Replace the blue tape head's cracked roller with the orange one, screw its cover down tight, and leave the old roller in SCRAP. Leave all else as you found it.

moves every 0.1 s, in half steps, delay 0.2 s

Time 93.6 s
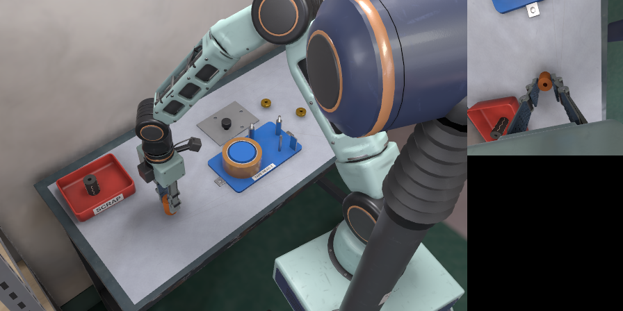C551 R460744407500600500566500425029e521610404

R500480500
R500456500e525480495
R503434500
R507422505
R527416517
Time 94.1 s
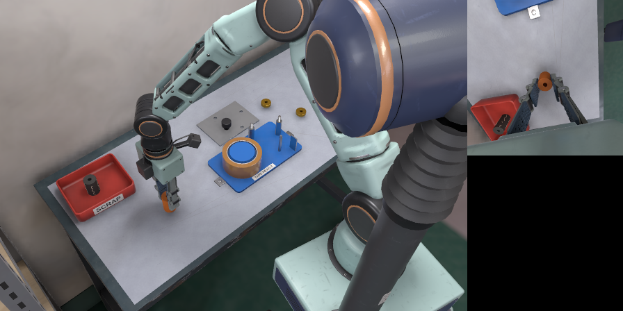C551 R460740407500600500566500425029e524608403

R549418532
R572444547
R585474557
R593492563
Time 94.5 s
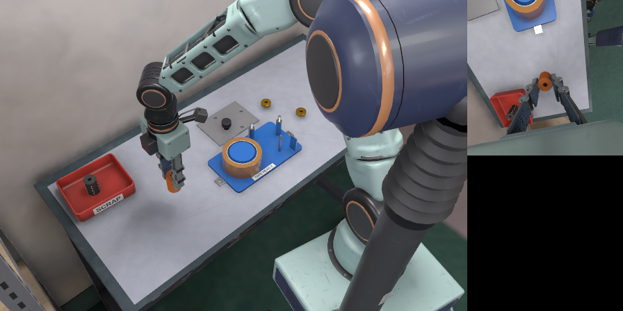C551 R466722411499600500566501425029e536598398

R596498563
R594500560500498497500
R594500560
R595500562e550496501
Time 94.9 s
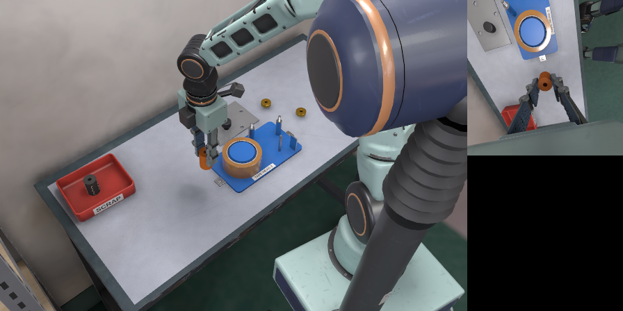C551 R485718424499600500566501425029e550593396

R595500562
R596500563
R593500563
R591502560
